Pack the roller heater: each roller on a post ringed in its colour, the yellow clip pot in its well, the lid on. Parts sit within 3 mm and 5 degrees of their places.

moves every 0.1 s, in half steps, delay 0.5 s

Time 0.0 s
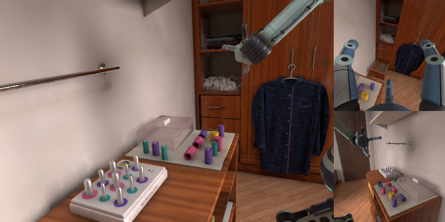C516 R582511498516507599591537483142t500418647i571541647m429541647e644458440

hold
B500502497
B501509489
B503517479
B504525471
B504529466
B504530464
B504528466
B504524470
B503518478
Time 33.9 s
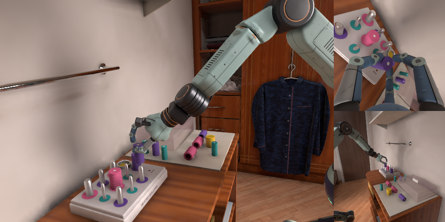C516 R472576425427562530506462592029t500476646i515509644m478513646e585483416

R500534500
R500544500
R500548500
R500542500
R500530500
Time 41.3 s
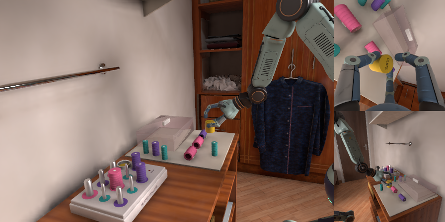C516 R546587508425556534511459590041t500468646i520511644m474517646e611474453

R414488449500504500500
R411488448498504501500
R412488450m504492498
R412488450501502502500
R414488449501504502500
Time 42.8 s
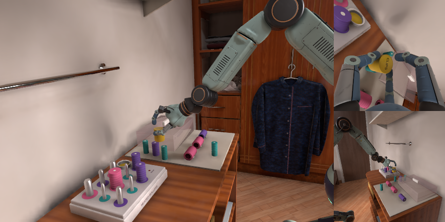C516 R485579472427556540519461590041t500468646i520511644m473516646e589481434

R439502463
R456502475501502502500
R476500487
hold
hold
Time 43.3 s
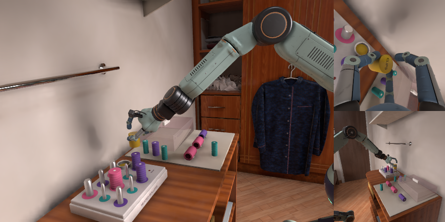C516 R461577458428556542522461590041t500468646i520511644m473516646e577493427

hold
R499516503499498498500
R498534505497500495500
R498548505
R501552502
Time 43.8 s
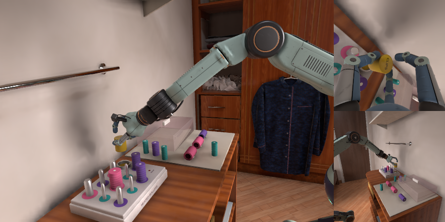C516 R451578452429555543523461589041t500468646i520511644m473516646e571501423

R502548499
R500536500
R500528500
R500520500
R500518500
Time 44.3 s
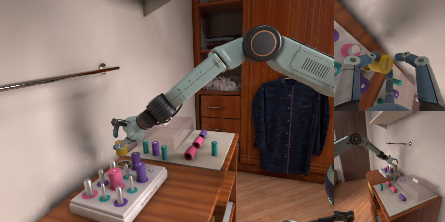C516 R451585453430557542522462590041t500468646i520511644m473516646e569506424

R500518500
R500512500
hold
hold
hold
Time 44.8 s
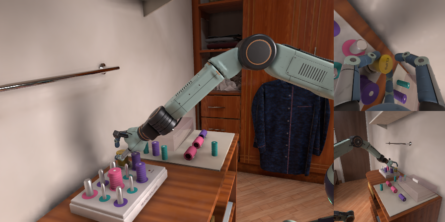C516 R451593453430557542522462590041t500468646i520511644m473516646e567509424

Rt500503499m502496499
Rt500499500m500499500
Rt500498500i502501500m498501500
Rt500496500i504502500m496502500
Rt500496500i505503500m496502500
Ri505503501
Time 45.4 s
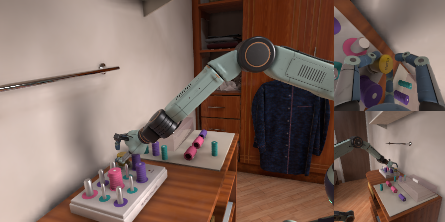C516 R451596453430557542522462590041t500468646i520511644m473516646e566511424

Ri507504502m498500500
Ri507504502
hold
Ri504502501
hold
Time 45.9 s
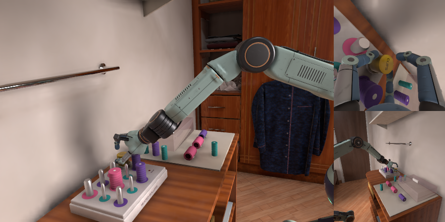C516 R451596453430557542522462590051t500463646i524514644m469519646e566511424

Ri502501501m499500501
hold
R501484502
R501458502
R516448519502502499500
R542458548502506499500
R562474570502512499500t500502500i497498499m504498499
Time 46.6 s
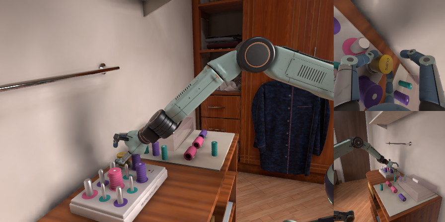C516 R451596453430557542522462590058t500463646i532518646m468518646e566511424

R568490578502514499500t500505499i493496498m508496498
R570504581503514501500t500501500i498499500m503499500
R570514581503516501500t500504499i494497499m506497499
R568522578502516499500t500499501i502501501m498501501
R564528573502514499500
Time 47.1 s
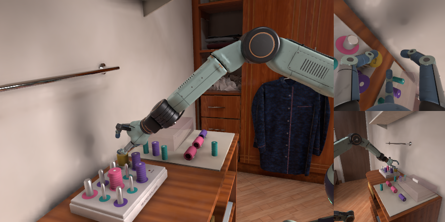C516 R455587458431557544524461589059t500463646i533519647m467518647e570503426

R553532561502510499500
R536534540502508499500m498501500
R520528521
hold
hold
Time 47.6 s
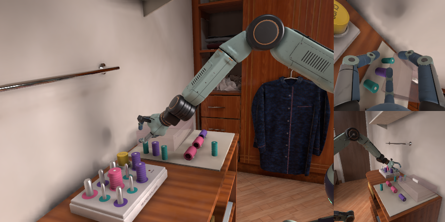C516 R474588480437556554536460584047t500467646i527516646m474515646e577495434

hold
R497512508
R495524516500502500500
R492530515
R491528509t500507500i495497500m505497500
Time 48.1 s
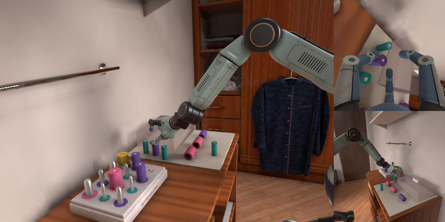C516 R483595490441556558541458581053t500465647i530517646m470517647e577497438

R494524505t500503500i498499500m502499500
R497518504t500505498i494497498m506496498
R500512500t500506500i496498500m504498500
R500504500t500505500
Ri498499501m502499501
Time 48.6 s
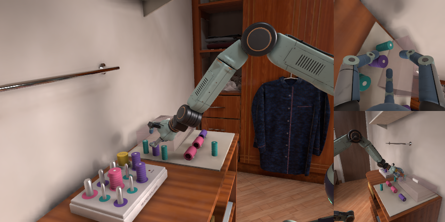C516 R481600492441556559541458581053t500465647i530517646m470517646e574502440

Rt500504500i497498500m503498500
Rt500501500i498499500m502499500
Rt500503499i496498499m504498499
R500498500t500505498i494497498m507496497
R500486500
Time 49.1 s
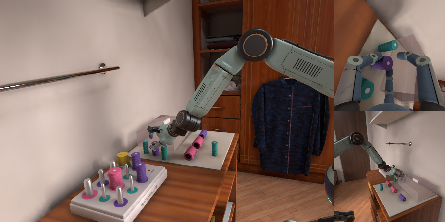C516 R481604493441556559541458581038t500474647i524514646m476514646e573504440

R500472500t500506498i496497498m506495497
R500450500m505495498
R500436500m504494498
R500428500
R500434500
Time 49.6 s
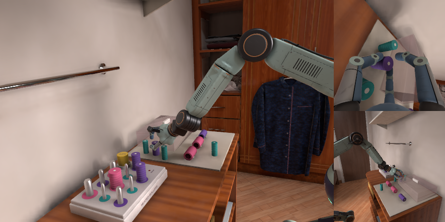C516 R481603493441556559541458581032t500476646i520511646m478513646e573504440

R500460500
hold
hold
R500500500
R498498496500498500500
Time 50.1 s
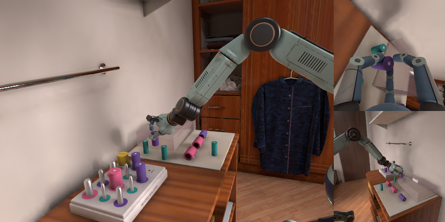C516 R481588493441556559541458581028t500476646i516509644m479513646e580493438

R495490476499492498500
R490482453499484494500
R487478435498476492500
R484476423497468490500m504493498
R482478420499466489500
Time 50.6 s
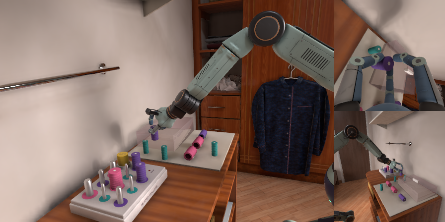C516 R481585493441556559541458581028t500476646i516509644m479513646e580492438

R483480421500466491500
R482482424498464492500
R484484428495464494500
R482484424489466496500
R482486424486468498500
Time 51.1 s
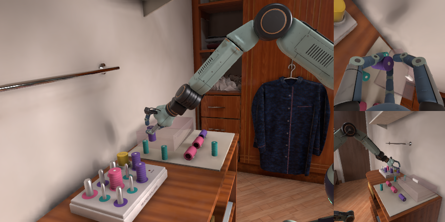C516 R478580479435560547524457587028t500476646i516509644m479513646e584487435

R482490424481470498500
R484490423481470498500
R482490424485466501500
R481492427492464502500
R482496428497464504500
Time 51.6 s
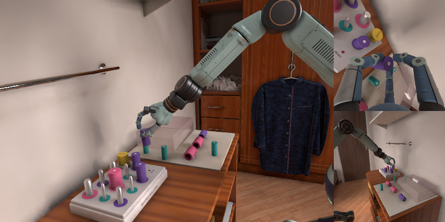C516 R473576457427565522492460591028t500476646i516509644m479513646e587483431

R483496430500464504500
R484496432501464506500
R482500428501464506500
R482504424502464508500
R481504422503466510500
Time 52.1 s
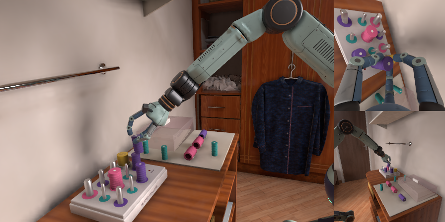C516 R468573433426567489461471587029t500476646i516509644m479513646e585484430

R482508424500468509500
R483512426500470509500
R484516436499474507500
R489514452498482505500
R495508476499490503500
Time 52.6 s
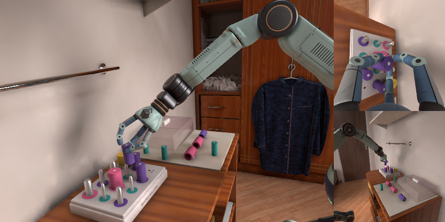C516 R463573413430563466436466569029t500476646i516509644m479513646e580489427

hold
hold
hold
hold
R499512498
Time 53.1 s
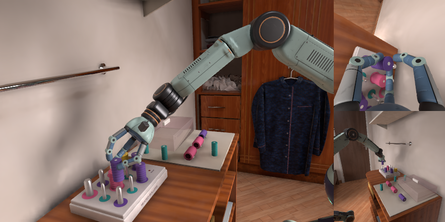C516 R460576397435558451425462554029t500476646i516509644m479513646e575495424

R499524498502500499500
R499526498
R499524498
R500528500
R500534500
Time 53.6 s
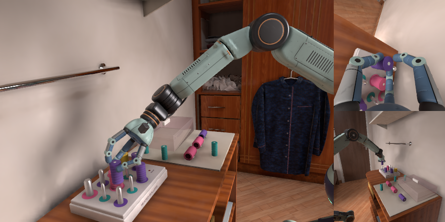C516 R459577395436558450424462553029t500476646i516509644m479513646e574496424

R500544500
R500548500
R501542502
R501528502
R502516499
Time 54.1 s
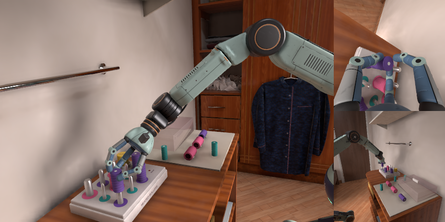C516 R459584395436559451424462553028t500476646i516509644m479513646e572499424

hold
R500502500501500497500
Rt500506498m503493498
hold
R500500500t500504499m502495499
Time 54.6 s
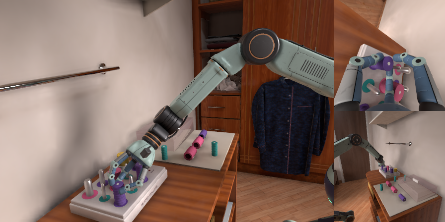C516 R459594395436559451424462553028t500476646i516509644m479513646e569505424

Rt500501500m501498500
Rt500499500i501501500m499501500
Rt500497500i503502500m497502500
Rt500495500i505503501m495502500
Rt500493500i508505502m494503500
Rt500495500i508505502m496501500
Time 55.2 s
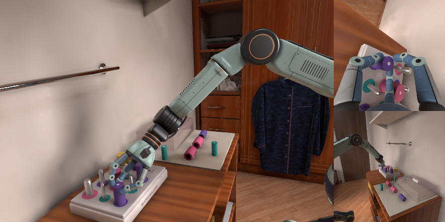C516 R459594395436560451424462553029t500476647i516509644m479513646e569505424

hold
Ri504502501
hold
hold
R500472500i501501500
